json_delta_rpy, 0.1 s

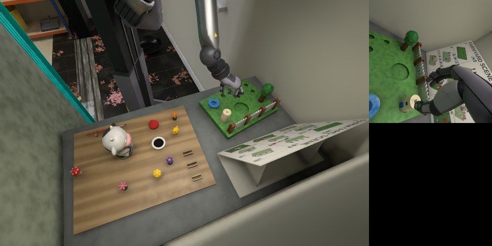R 484 -301 175, 2 3 -100, 100 -7 2, 42, tips 12 12 104, 20 67 105, 6 67 105, -8 34 56. Base. Camera 387 -808 702, -9 53 -84, 98 19 1

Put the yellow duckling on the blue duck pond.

{"arm": {"position": {"x": -18.6, "y": -12.2, "z": -0.9}, "grip": 0.53}}
